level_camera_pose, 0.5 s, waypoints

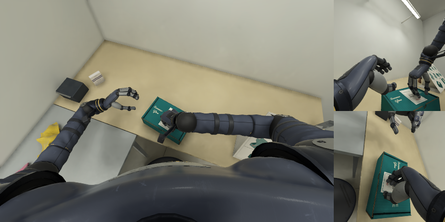R 10 655 219, 10 99 -10, -61 14 78, 27, tips 15 26 124, 21 69 126, 4 67 126, -13 68 122, -28 70 110. L -150 561 303, 94 33 -11, -34 77 -55, 41, tips 15 -19 124, 21 -75 125, 4 -75 125, -12 -76 122, -27 -77 109. Base. Head -7 65. Camera 764, 0 91 42, 100 0 0
R503664305510599490439514578027t500500500i500500500m500500500r500500500l500500500 L462640326594533489466577445041t500500500i500500500m500500500r500500500l500500500 B500500500 E500500

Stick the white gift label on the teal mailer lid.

R496667309510599490439514578026t500501500i500499500
